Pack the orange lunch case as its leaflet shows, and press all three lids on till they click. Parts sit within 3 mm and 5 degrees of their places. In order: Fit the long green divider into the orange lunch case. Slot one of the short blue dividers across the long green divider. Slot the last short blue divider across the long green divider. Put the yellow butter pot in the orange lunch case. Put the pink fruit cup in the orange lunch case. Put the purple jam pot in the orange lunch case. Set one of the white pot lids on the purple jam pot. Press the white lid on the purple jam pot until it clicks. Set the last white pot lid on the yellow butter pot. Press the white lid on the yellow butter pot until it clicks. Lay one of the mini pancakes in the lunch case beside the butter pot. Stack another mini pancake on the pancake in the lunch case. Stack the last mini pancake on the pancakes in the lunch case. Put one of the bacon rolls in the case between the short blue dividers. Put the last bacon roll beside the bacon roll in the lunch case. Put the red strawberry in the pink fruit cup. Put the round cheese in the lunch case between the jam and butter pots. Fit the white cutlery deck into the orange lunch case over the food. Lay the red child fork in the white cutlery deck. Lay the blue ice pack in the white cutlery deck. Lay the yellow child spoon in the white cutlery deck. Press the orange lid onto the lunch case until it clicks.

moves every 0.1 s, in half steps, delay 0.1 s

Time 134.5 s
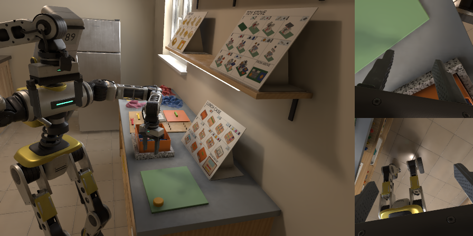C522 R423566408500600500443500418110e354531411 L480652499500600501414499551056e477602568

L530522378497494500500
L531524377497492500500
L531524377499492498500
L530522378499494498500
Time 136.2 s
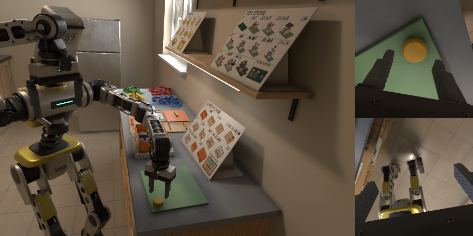C522 R423566408500600500443500418110e354531411 L494662444500600500409500542056e470604512

hold
hold
L500518500
L498536501
L498542501
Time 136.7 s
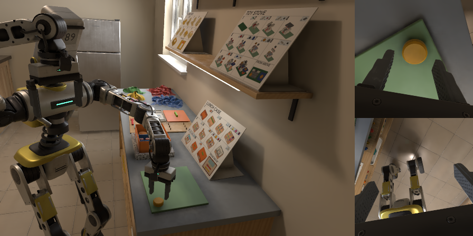C522 R423566408500600500443500418110e354531411 L493666444500600500409500541056e469606511

L500536503
L500528500
L500520500
L500510500
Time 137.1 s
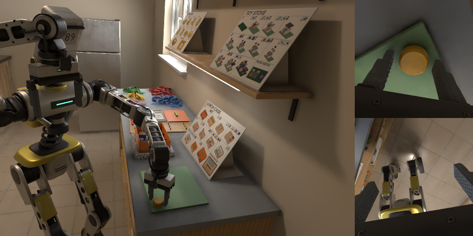C522 R423566408500600500443500418110e354531411 L493672444500600500409500541056e468609511

L500504500500500500497
L500500500
L500500500500500500497
hold
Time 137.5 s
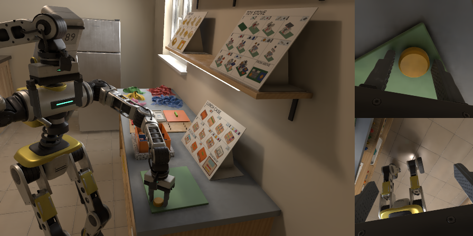C522 R423566408500600500443500418110e354531411 L493673444500600500409500541051e468609511

L500500500500500500497
hold
L500500500500500500497
hold
